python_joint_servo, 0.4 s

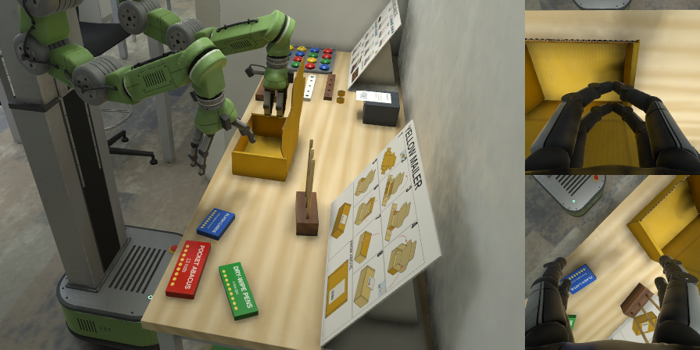R joints 16 -23 86 53 82 -154 7, 476 -239 1002, 6 25 -97, 65 73 23, 126, tips 19 -74 147, 18 74 146, -18 75 146, -18 -75 146. L joints -15 6 57 47 56 -143 -20, 551 70 954, 0 0 -100, 3 100 0, 0, tips 19 5 147, 18 -6 146, -18 -6 146, -18 6 147. Torso joints 759. Base. Camera 737 -1128 1583, -15 80 -58, 98 19 2
right.servo_j([0.274, -0.409, 1.509, 0.923, 1.430, -2.689, 0.130])
right.gripper.move(0.126)
right.move_thumb(0.019, -0.074, 0.147)
right.move_index(0.018, 0.074, 0.146)
right.move_middle(-0.018, 0.075, 0.146)
right.move_ring(-0.018, -0.075, 0.146)
left.servo_j([-0.270, 0.111, 1.001, 0.814, 0.976, -2.492, -0.354])
left.gripper.move(0.000)
left.move_thumb(0.019, 0.005, 0.147)
left.move_index(0.018, -0.006, 0.146)
left.move_middle(-0.018, -0.006, 0.146)
left.move_ring(-0.018, 0.006, 0.147)
torso.move(0.759)
base.move(0.000, 0.000, 0.000)

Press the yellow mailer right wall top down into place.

right.servo_j([0.270, -0.392, 1.517, 0.923, 1.435, -2.741, -0.118])
right.move_thumb(0.019, -0.075, 0.146)
right.move_middle(-0.018, 0.074, 0.146)
left.servo_j([-0.450, 0.274, 0.899, 0.716, 0.924, -2.420, -0.228])
left.move_thumb(0.019, -0.006, 0.141)
left.move_index(0.018, 0.010, 0.138)
left.move_middle(-0.018, 0.010, 0.138)
left.move_ring(-0.018, -0.013, 0.138)
torso.move(0.755)
